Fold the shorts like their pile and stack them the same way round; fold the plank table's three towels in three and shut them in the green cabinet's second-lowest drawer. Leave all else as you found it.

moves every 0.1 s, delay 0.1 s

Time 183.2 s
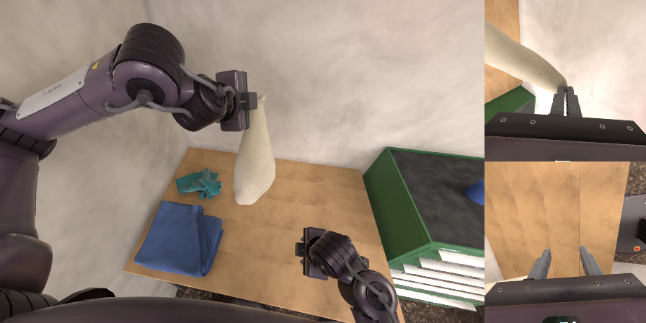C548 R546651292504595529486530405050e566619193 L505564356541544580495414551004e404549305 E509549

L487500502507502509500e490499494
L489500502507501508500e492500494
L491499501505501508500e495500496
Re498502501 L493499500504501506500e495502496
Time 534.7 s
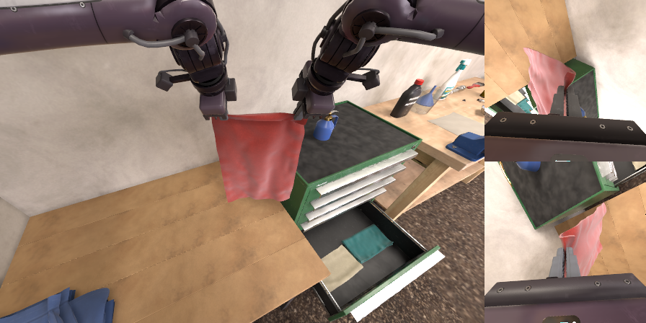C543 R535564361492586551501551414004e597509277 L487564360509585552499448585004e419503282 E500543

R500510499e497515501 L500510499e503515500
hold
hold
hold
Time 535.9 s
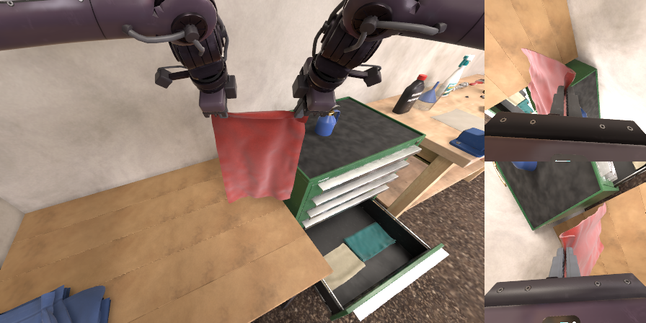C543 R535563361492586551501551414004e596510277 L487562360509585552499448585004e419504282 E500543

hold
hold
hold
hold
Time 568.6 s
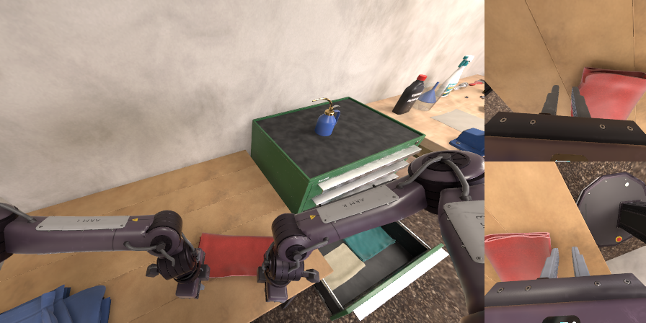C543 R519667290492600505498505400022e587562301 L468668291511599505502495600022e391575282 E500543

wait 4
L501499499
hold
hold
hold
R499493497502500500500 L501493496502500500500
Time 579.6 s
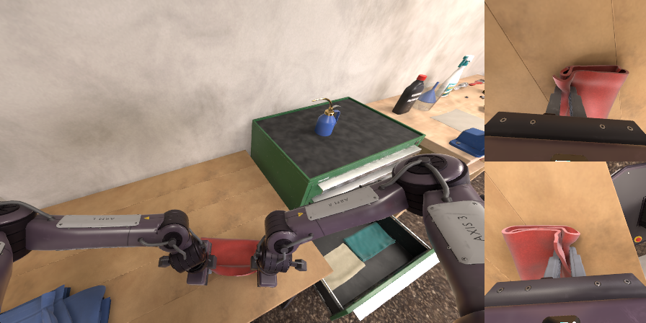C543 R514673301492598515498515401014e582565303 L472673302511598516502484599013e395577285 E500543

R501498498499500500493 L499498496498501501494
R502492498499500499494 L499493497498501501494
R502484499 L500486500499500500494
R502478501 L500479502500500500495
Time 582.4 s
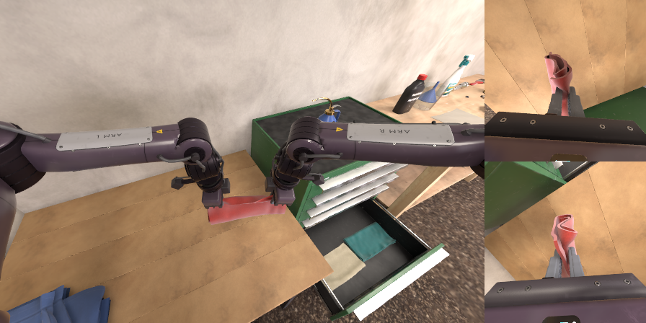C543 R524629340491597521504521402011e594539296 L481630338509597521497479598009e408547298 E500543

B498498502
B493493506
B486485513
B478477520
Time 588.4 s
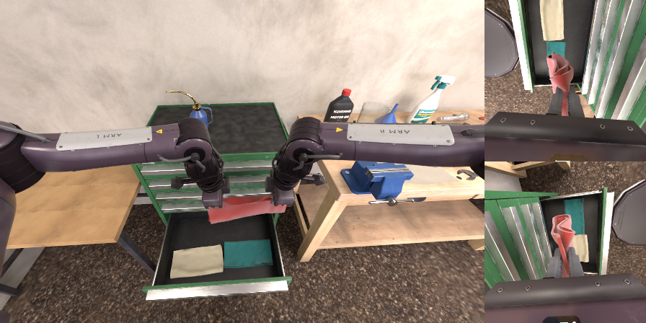C543 R524630340491597521504521402011e594539296 L481630338509597521497479598009e408546298 E500543

hold
hold
hold
R500500499 L499501499
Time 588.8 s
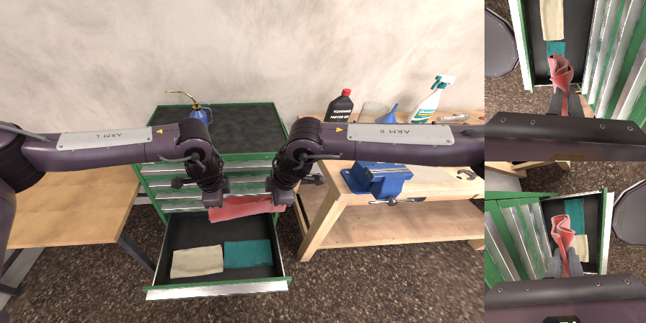C543 R524630340491597521503521402011e594539295 L481630338509597521497479598009e408546298 E500543

R500504499e499505501 L500504499e501505501
R500508499e498510501 L500507499e501509501
R500511499e499513501 L500511499e501513500
R500513499e499516501 L500514499e501516501
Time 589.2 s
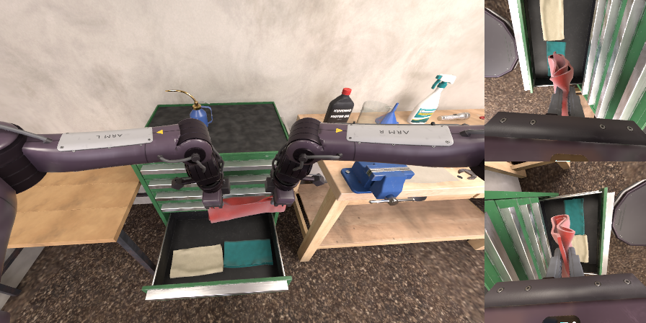C543 R524630340491597521503521402011e594540296 L481630338509597521497479598009e408547298 E500543

R500517498e499518501 L500517499e501518501
R500520498e498520501 L499520499e501520501
R500523499e498523502 L499523499e501523501
R500522499e498522502 L500521499e501522501
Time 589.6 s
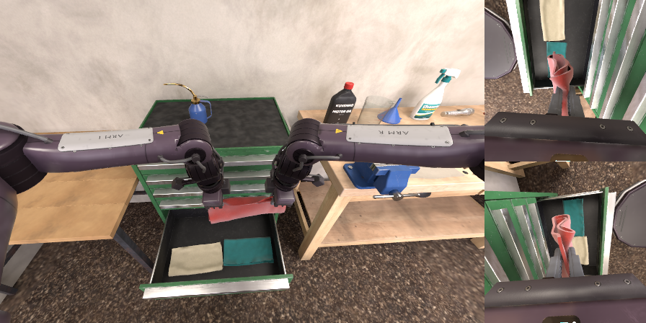C543 R524630340491597521503521402011e594540296 L481631338509597521497479598009e408547298 E500543

R500519499e498519501 L500518499e501519501
R500518499e498520501 L500518498e501519501
R500517498e499520501 L500518498e501520501
R500516499e499518501 L500516499e501518501
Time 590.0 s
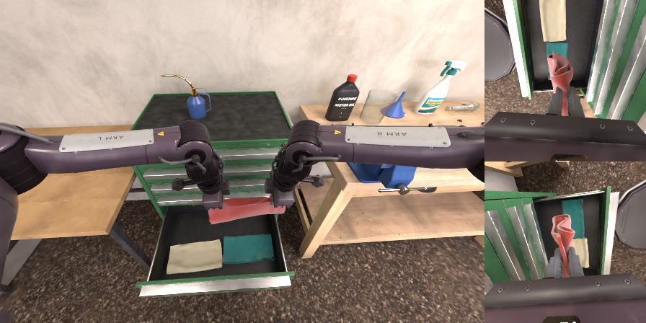C543 R524632340491597521503521402011e594540296 L481632338509597521497479598009e408547298 E500543

R500516499e498517501 L500515500e501517501
R500516499e498518501 L500516499e501518500
R500518499e499520501 L499518499e501520500
R500518499e499520501 L499519499e501520501
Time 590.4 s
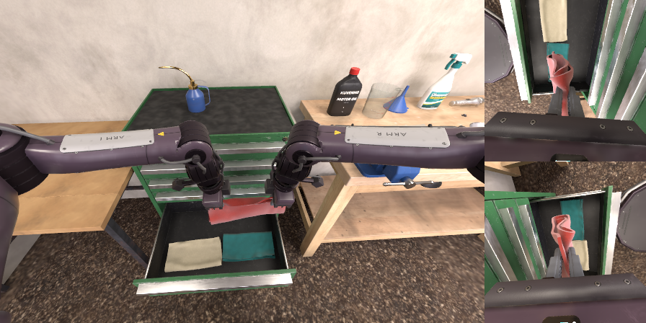C543 R524631340491597521503521402011e594540296 L481631338509597521497479598009e408547298 E500543

R500516499e499518501 L500517499e501518501
R500516499e498517501 L500516499e501517501
R500517499e498518501 L500517499e501518501
R500516499e499518501 L500516499e501518500
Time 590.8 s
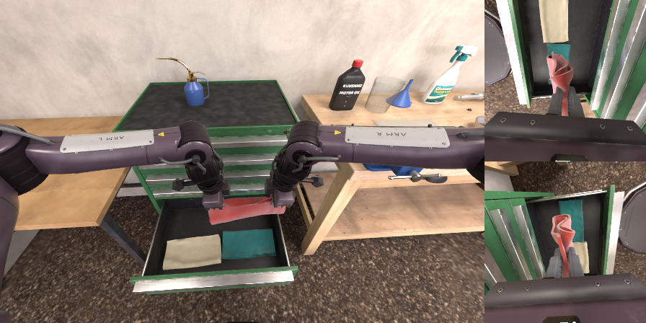C543 R524632340491597521503521402011e594541296 L481632339509597521497479598009e408548298 E500543

R500517499e499518501 L500516499e501518500
R500518498e499519501 L500517499e501519500
R500518498e499520501 L500519499e501520501
R500516499e499518501 L500517499e501518501
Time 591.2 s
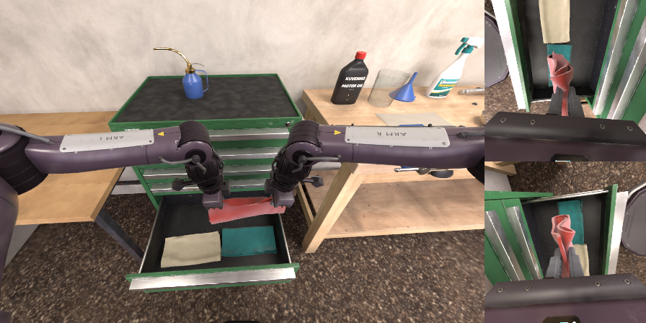C543 R524632340491597521503521402011e594540296 L481632339509597521497479598009e408548298 E500543

R500515500e498517501 L500515499e501517500
R500518499e498520501 L499518499e501519500
R500519499e499522501 L499519499e501521500
R500520499e499521501 L500520499e501522501
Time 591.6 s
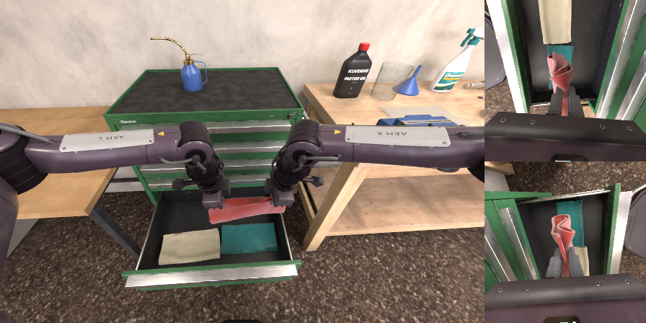C543 R524631340491597521503521402011e594540296 L481631339509597521497479598009e408547298 E500543

R500518499e499519501 L500518499e501520501
R500517499e499518501 L500516499e501518500
R500516499e499519501 L500516499e501518500
R500517499e499519501 L500517499e501519500
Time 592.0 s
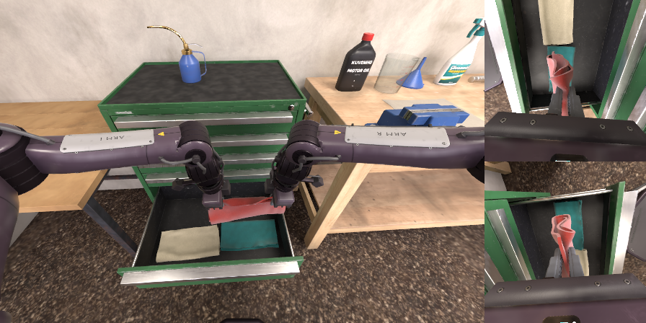C543 R524632340491597521503521402011e594540296 L481632339509597521497479598009e408548298 E500543

R500518499e499519501 L500518499e501520500
R500519499e499520501 L499519499e501521500
R500519499e499521501 L499519499e501521500
R500520499e499521501 L500520499e501521501
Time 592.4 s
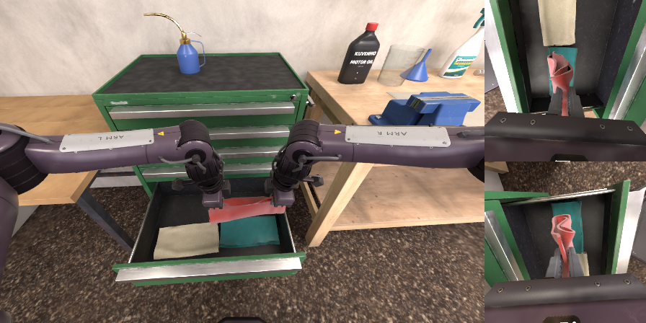C543 R524631340491597521503521402011e594540296 L481631339509597521497479598009e408547298 E500543

R500517499e499519501 L500518499e501519501
R500516499e499517501 L500516500e501517501
R500514499e499516501 L500514499e501516500
R500515499e499517501 L500515499e501517500
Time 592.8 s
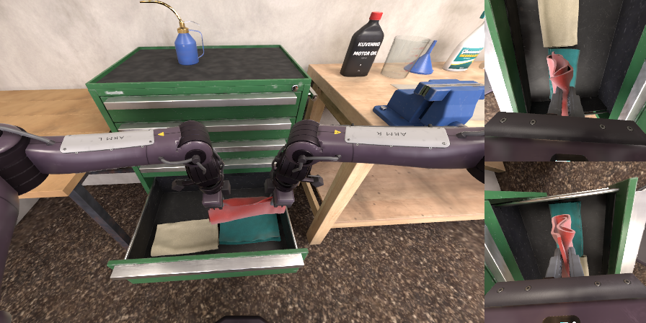C543 R524632340491597521503521402011e594541296 L481632339509597521497479598009e408548298 E500543

R500516499e499517501 L500516499e501517500
R500516499e499518501 L500516499e501517500
R500516500e499518501 L500516499e501518500
R500516499e499518501 L499516499e501518500
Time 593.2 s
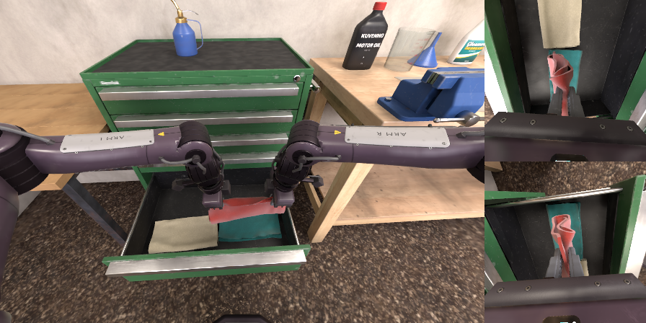C543 R524631340491597521503521402011e594541296 L481632339509597521497479598009e408548298 E500543

R500513499e499516500 L499514500e501517500
R500510499e499514500 L500510500e501514500
R500506499e499510500 L500506499e501509501
R500502500 Le500503500
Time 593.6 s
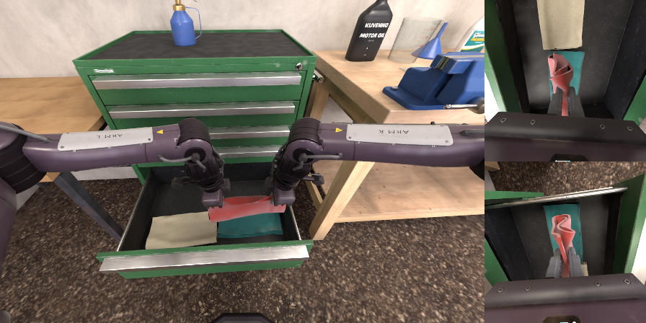C543 R524630340491597521504521402011e594539296 L481630339509597521497479598009e408547298 E500543

hold
R500500499
hold
hold
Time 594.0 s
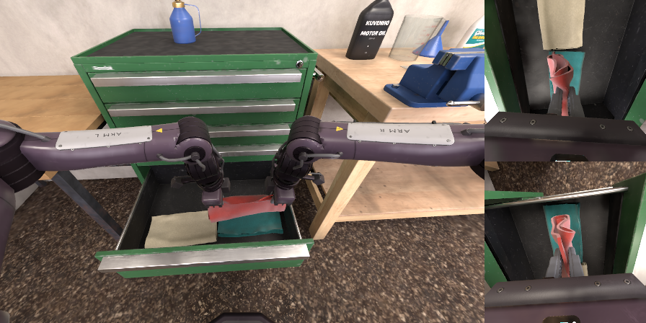C543 R524629340491597521504521402011e594539296 L481629339509597521497479598009e408546298 E500543

hold
hold
R500500500 L500500500
R501500503 L501500503
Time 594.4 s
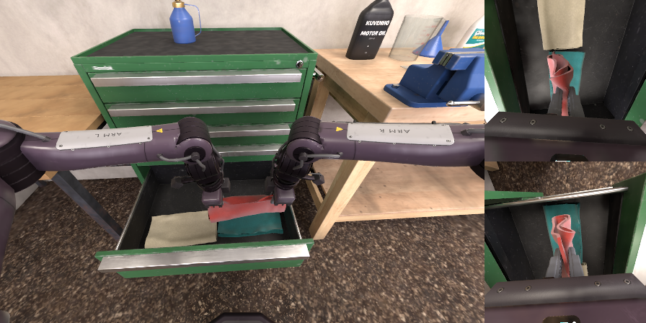C543 R524629340491597521503521402011e594539296 L481629339509597521497479598009e408546298 E500543

R502499507500499500500 L501500507500499500500
R502500511 L502500510
R502501514 L503500513501498500500
R503502516501499500500 L503502516
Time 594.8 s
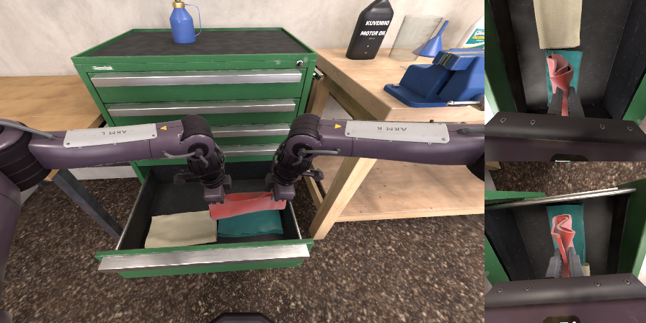C543 R525630345491597521504521402011e593540296 L482630342509597521496479598009e410546299 E500543

R503502518501498500500 L503503518501498500500
R503503520500498500500 L502504519
R502504521500498500500 L502504519501498500500
R502504520501498500500 L501505519
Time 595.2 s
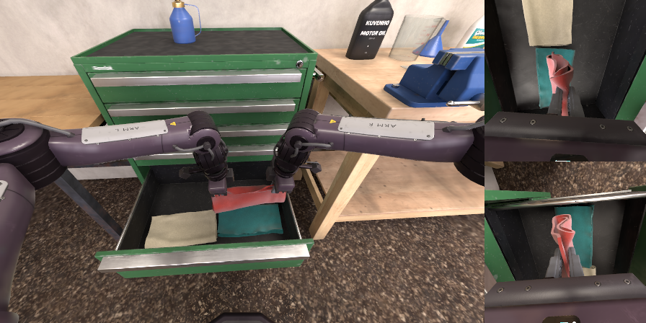C543 R526631353490597520506521402011e591541298 L483631351508597522494479597009e414547301 E500543

R502505518e489501506 L501505518501498500500
R501506518501499500500 L501507518
R500507519502499500500 L500508518502499500500
R499510519 L498510519
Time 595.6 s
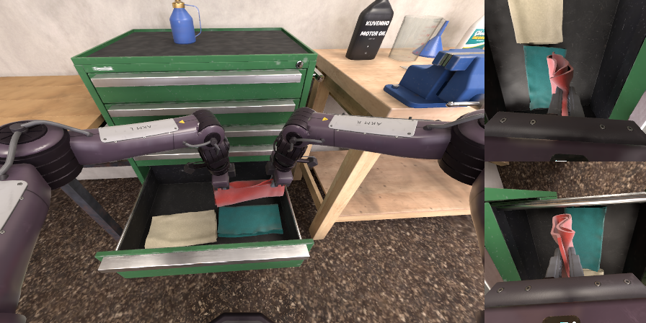C543 R527634362490597521508522403011e587542300 L484635359508597523492478597009e419549303 E500543

R499511520502500500500 L498511519502500500500
R499513519503500500500 L498514518503500500500
R498514518 L498515516
R498516514502500500500 L498515513502499500500
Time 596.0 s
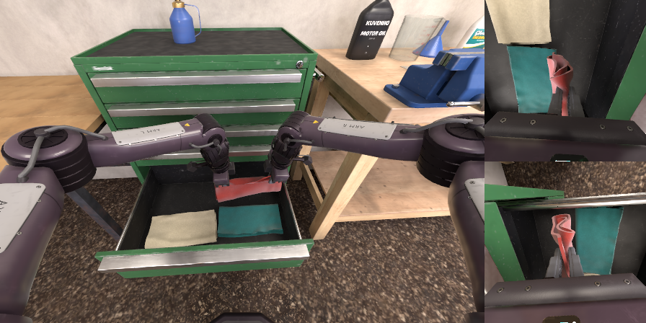C543 R526640371490597524508525404011e582546303 L483641368508596526492475596009e423552304 E500543

R499517510503500500500 L498517509503499500500
R500518505 L499518503502500500500
R499519501500500500500 L499519499500500500500
R500520498 L500519498
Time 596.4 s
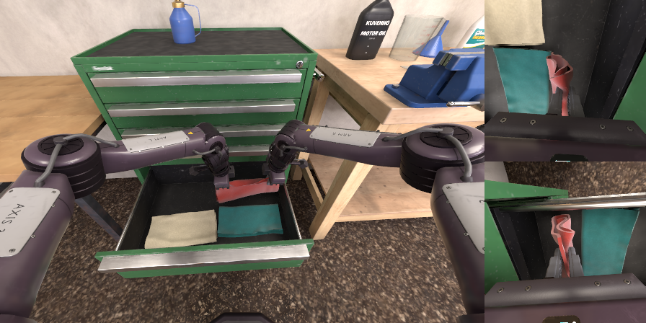C543 R525648375490596526508527404011e578551305 L482649371508596528492473596009e425557305 E500543

R501521496499499500500 L500520497499500500500e506509500
R501518494498499500500 L501517494498500500500e506508500
R500515491498500500500 L500514490498499500500e505508501
R501511488498500499500 L500511488498499500500
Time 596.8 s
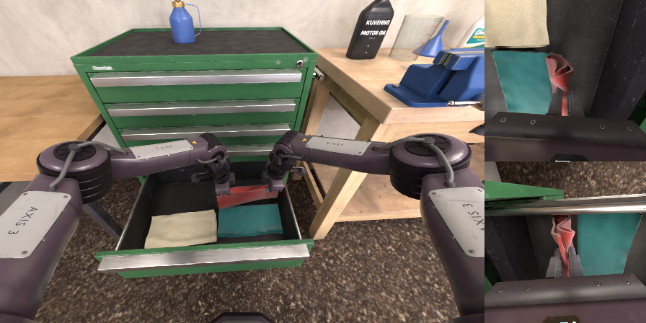C543 R526657373489597524509525403011e576556305 L483657369508596525492475597009e427561305 E500543

R501509486498500499500 L501509487
R501507488 L501506488499500499500
R501505490499500500500 L500504490
R501502494e498500501 L500502494499500500500
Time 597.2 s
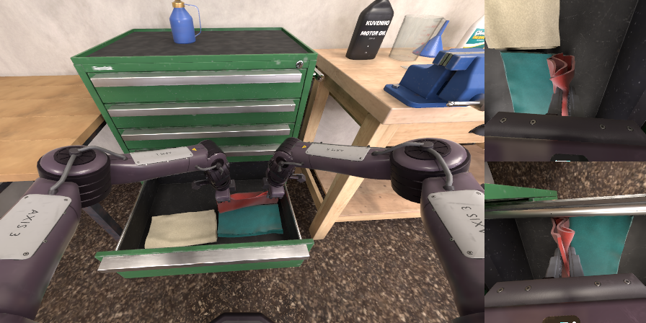C543 R526661368490597522509523403011e578558305 L483661364508597523491477597009e426563305 E500543

hold
R500498499
hold
hold
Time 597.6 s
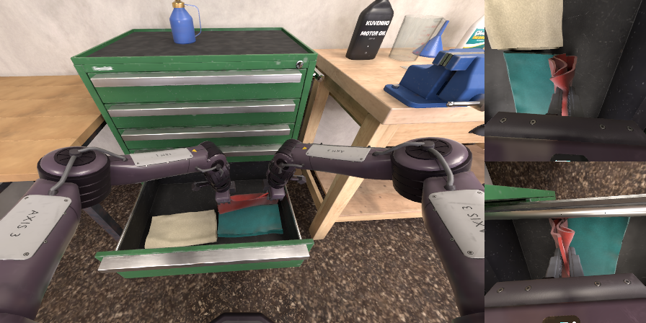C543 R526662367490597521509522403011e578558305 L483662363508597523492478597009e425563304 E500543

hold
L499498500
hold
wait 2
R500501496 L499501495
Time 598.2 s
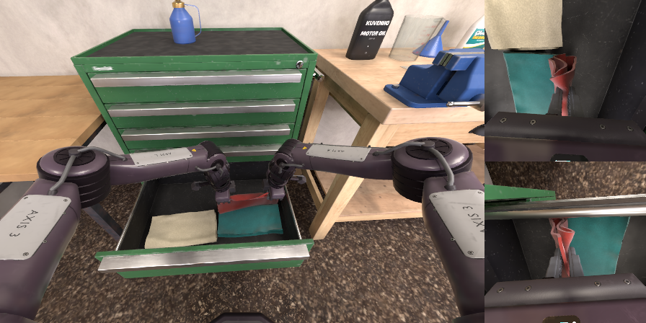C543 R526662367490597521509522403011e578558305 L483662364508597523492478597009e425563304 E500543

R501503491499500500500 L500503491
R501505487 L500505487499499500500
R501506484499500500500 L501506484
R502507483 L501507484499500500500
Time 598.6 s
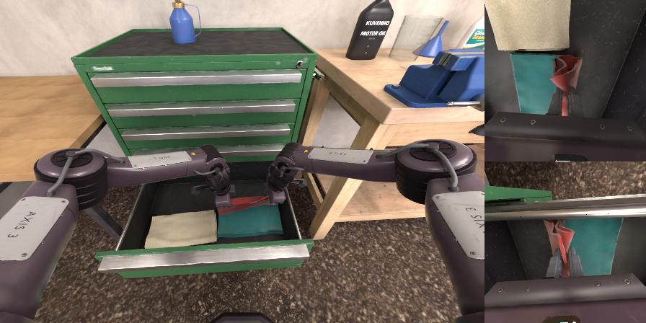C543 R526664363490597520509521403011e580558304 L483664360508597522491479597009e424564304 E500543

R502508484499500500500 L501508484
R501508484 L501509484499500500500
R501509484498500499500 L500509484499499500500
R501509485 L501509484498499500500
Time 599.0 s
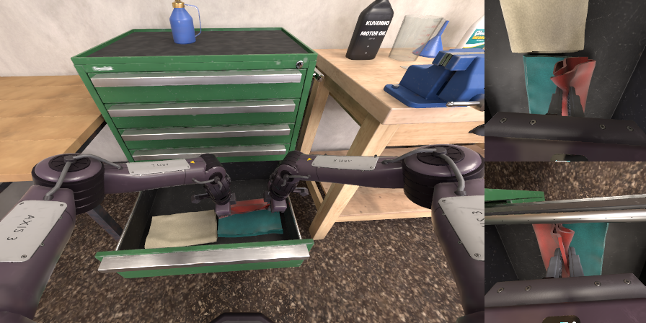C543 R527667357490598519508520402011e583560303 L484667353508597521491480598009e422566303 E500543

R501510485498500500500 L501510485
R502510485 L501510485499500500500
R502510485499500500500e500503500 L501510486499500500500
R501508489 L500509489499500500500e502504500
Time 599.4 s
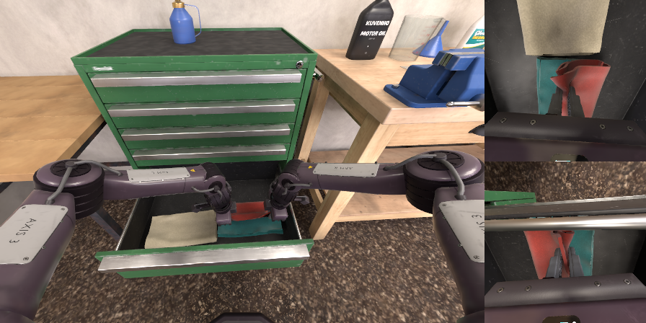C543 R528672350490598517508518402011e585562302 L484672346508598519491482598009e421569302 E500543

R500506492499499500500 L500507492499500500500e502502500
R501503495 L500502496
hold
hold
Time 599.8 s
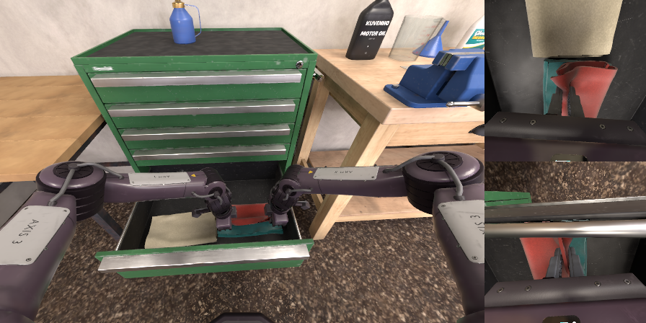C543 R528675347490598516509517402011e585563302 L485675344508598518491483598009e421570302 E500543

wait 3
L500500499
R500499499500500500519 L500500499499500500521
L500499499500500500500
hold
L499499499
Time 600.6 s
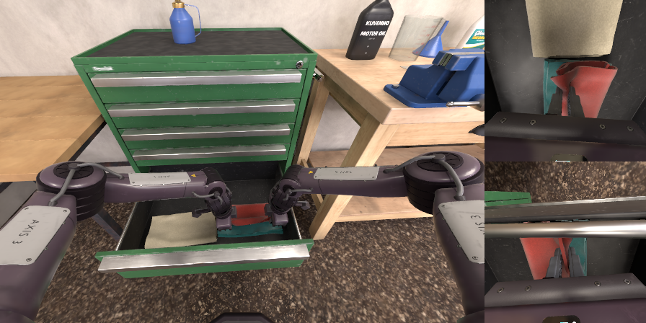C543 R528675347490598516509517402011e585563302 L485675344508598518491483598009e421570302 E500543

hold
R500500500
hold
hold
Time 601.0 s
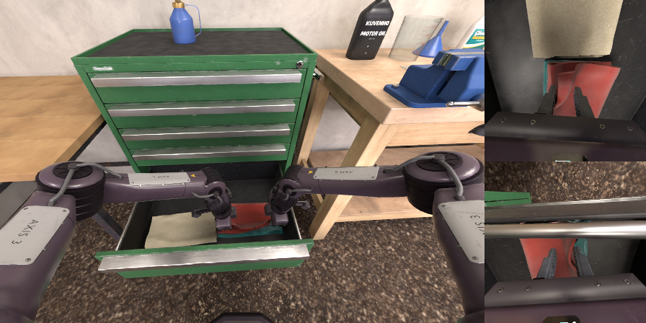C543 R528675348490598516509517402030e585563302 L485675344508598518491483598030e421570302 E500543

hold
hold
hold
R500498498499500500500 L500499498499500500500
R500497495498500499500 L500497496497500499500
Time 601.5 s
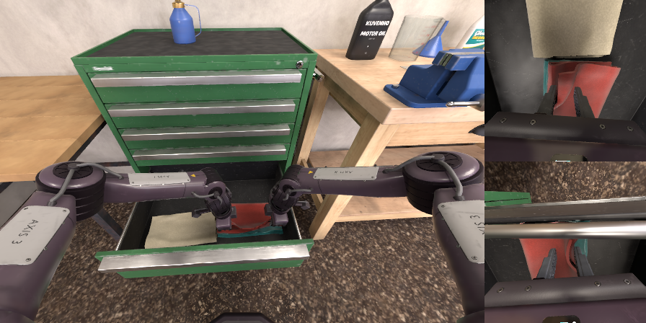C543 R528675347490598516509517402030e585563302 L485675344508598518491483598030e421570302 E500543

R500496493496501499500 L501496493495500499500
R500495491494501499500 L501495491494500499500
R501496490493500499500 L501496490493500499500
R501498489492500500500 L500499489492500500500
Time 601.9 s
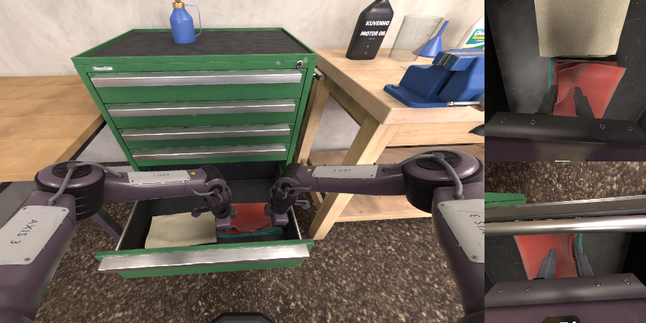C543 R528674345492599510508511401030e584562302 L485673341509599511491490599030e421570302 E500543

R501500489492500500500 L501500489492500500500
R501501489492500499500 L502500489493500499500
R500501490492500499500 L501500489493500499500
R500500490492500499500 L501500490492500499500
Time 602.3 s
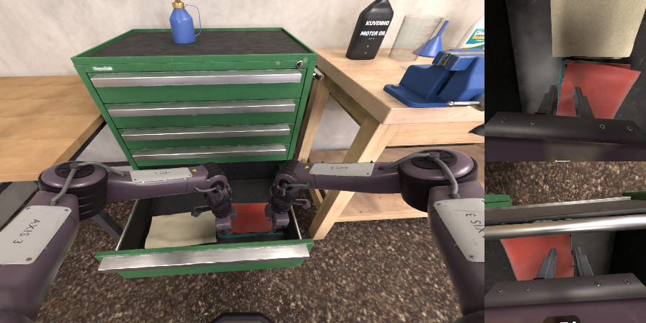C543 R528673340492600498508498400030e582562303 L485673337510599500491501600030e422570302 E500543

R501499491493500499500 L500500491492500499500
R501498491493500500500 L500499491492501500500
R501498491492500500500 L500498492492501500500
R501497492492500499500 L501497492493500499500
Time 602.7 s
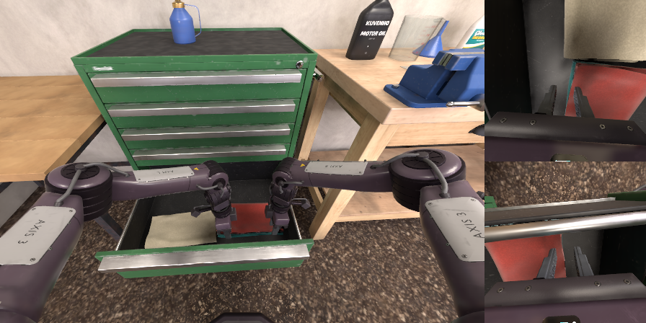C543 R529673336493599486508487401030e580563304 L486674333511599488491513599030e424571303 E500543

R500497493494500499500 L500497493494500499500
R500497495495500500500 L500497495495500500500
R500498497497500500500 L501498497497500500500
hold
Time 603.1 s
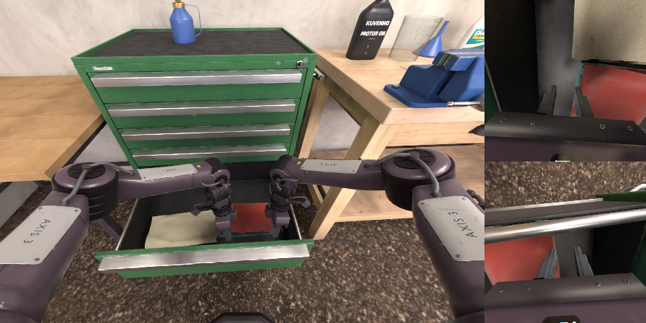C543 R529672334494597477508477403030e577564305 L486673330512597478492523597030e426572303 E500543

L500499499
hold
hold
R500495500 L500494500
R501488501 L500487501
